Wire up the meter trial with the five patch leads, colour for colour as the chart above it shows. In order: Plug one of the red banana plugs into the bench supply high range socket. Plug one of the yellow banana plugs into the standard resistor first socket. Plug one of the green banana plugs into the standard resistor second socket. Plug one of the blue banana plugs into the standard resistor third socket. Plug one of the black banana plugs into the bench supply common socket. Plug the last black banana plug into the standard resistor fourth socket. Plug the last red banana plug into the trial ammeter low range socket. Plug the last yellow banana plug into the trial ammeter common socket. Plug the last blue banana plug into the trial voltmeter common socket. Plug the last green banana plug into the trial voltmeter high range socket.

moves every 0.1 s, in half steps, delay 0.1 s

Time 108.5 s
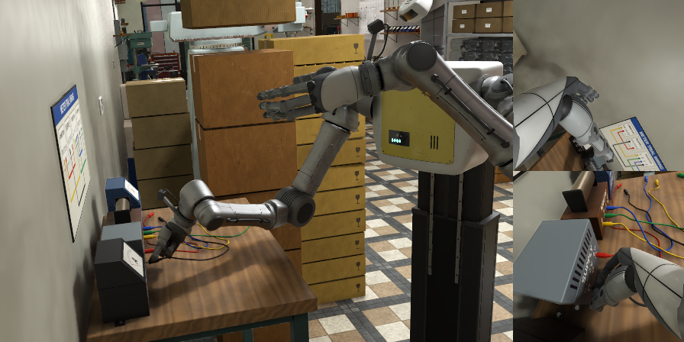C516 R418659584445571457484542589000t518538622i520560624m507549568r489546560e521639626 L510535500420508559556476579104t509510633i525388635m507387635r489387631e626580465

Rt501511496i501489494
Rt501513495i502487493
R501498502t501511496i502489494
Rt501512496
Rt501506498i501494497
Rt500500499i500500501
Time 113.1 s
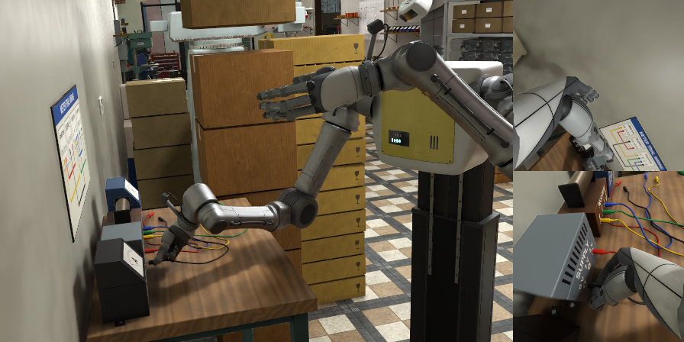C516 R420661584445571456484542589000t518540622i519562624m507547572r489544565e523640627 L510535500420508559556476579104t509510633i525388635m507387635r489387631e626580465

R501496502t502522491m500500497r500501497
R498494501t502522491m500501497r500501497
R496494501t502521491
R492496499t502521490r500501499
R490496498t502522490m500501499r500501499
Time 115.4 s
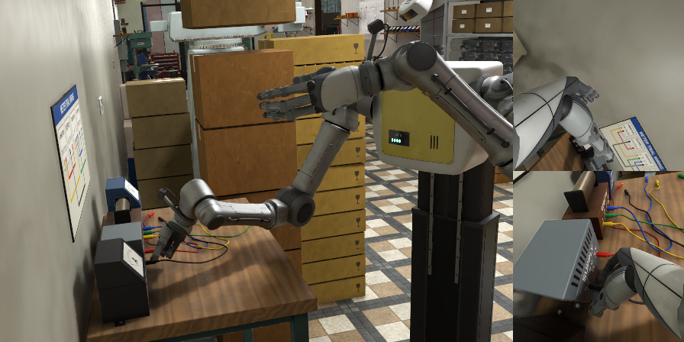C516 R419656584444570455481543588012t516531622i518571624m507547580r489543573e522640627 L510535500420508559556476579104t509510633i525388635m507387635r489387631e626580465

R521476503490476525500r500500498
R525474502489474528500
R530472498489476528500
R533470495488476529500
R537466491487474527500e540518555
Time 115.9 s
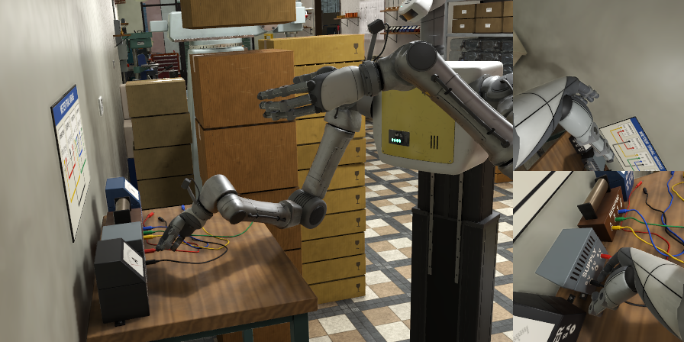C516 R426648583442550436452543577012t516531622i518571624m507547580r489543571e534647641 L510535500420508559556476579104t509510633i525388635m507387635r489387631e626580465

R542462487488474526500e537514555
R546460486488476526500e538512550
R549458484488476529500
R554454480488474529500
R557450474488474526500
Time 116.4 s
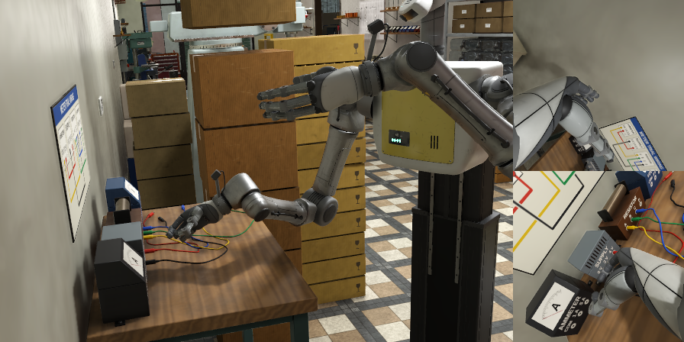C516 R439636577449528419426534558012t516531622i518571624m507547580r489543571e545650654 L510535500420508559556476579104t509510633i525388635m507387635r489387631e626580465

R561446473488474526500e532504533
R565444471488474529500e530502532
R568440468488474529500e527502525
R572438464488476526500e523502517
R576438463488476526500e520502511
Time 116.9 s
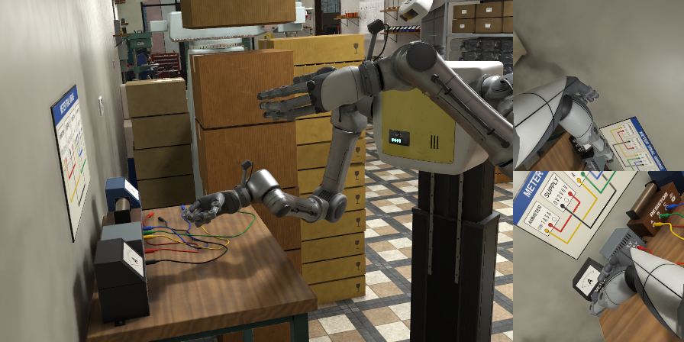C516 R457620568465509407409519536011t516531622i518571624m507547580r489543571e553651662 L510535500420508559556476579104t509510633i525388635m507387635r489387631e626580465

R575436461488476526500e517502507
R574436460488476523500e511502501
R574434460490478522500e505502496
R575436459490480522500e501502492
R575436459490480522500
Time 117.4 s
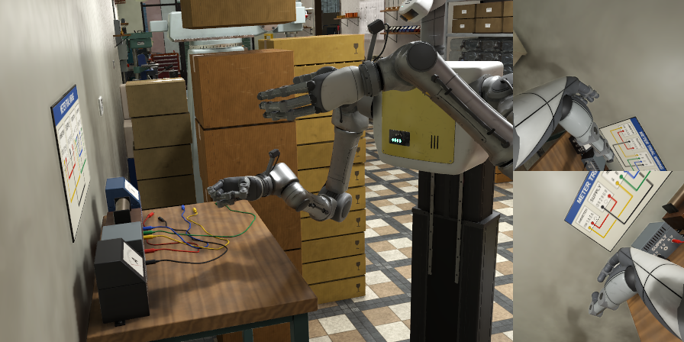C516 R479602557484494402401500516011t516531622i518571624m507547580r489543571e556652662 L510535500420508559556476579104t509510633i525388635m507387635r489387631e626580465

R575436459491480521500
R575436459491480521500
R575436459490480519500
R574436460492482518500e474500473
R574436457493482519500e467498468
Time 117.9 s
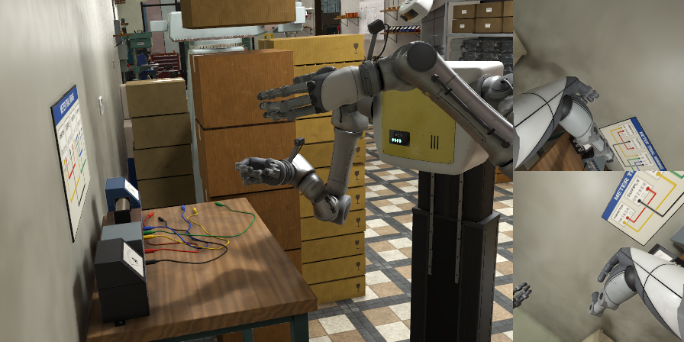C516 R500584546503484401402483500011t516531622i518571624m507547580r489543571e554652656 L510535500420508559556476579104t509510633i525388635m507387635r489387631e626580465

R574438457493482519500e466496461
R575436459492484518500e466494455
R575436459493484517500
R574436457493484517500
R576436456493484517500e446484441
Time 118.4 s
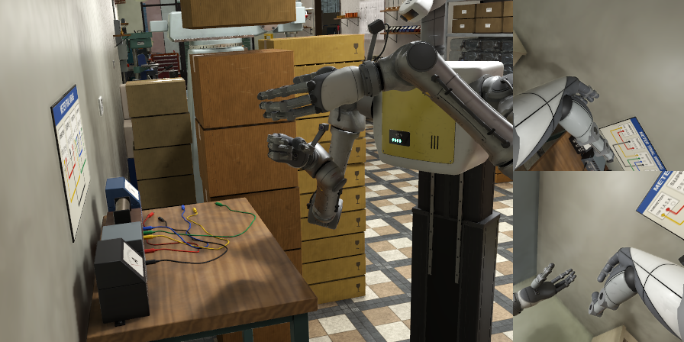C516 R521567534520480404407466488011t516531622i518571624m507547580r489543571e546651642 L510535500420508559556476579104t509510633i525388635m507387635r489387631e626580465

R576436456493484517500e435476440
R574436457493484517500e441472432
R555452471494488511500e463480445
R525478489e483490475
Re495496497
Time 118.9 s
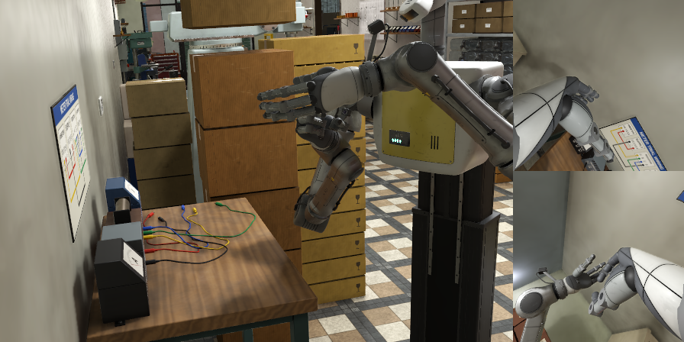C516 R537554525532478408413456480011t516531622i518571624m507547580r489543571e535646628 L510535499420508559556476579104t509510633i525388635m507387635r489387631e626580465

hold
hold
hold
hold
R500500503
hold
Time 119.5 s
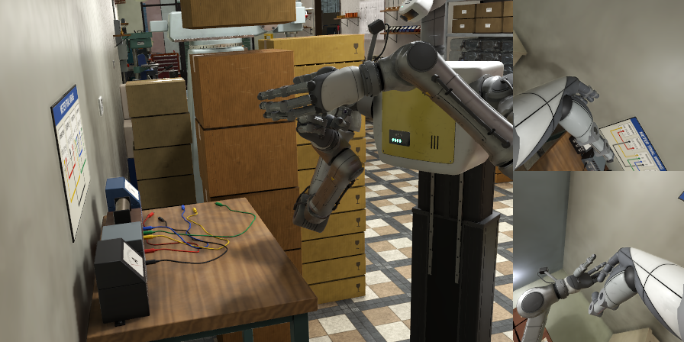C516 R537554525533478408413456480011t516531622i518571624m507547580r489543571e535646629 L510535500420508559556476579104t509510633i525388635m507387635r489387631e626580465

hold
hold
B500499498
B500497492
B501494483
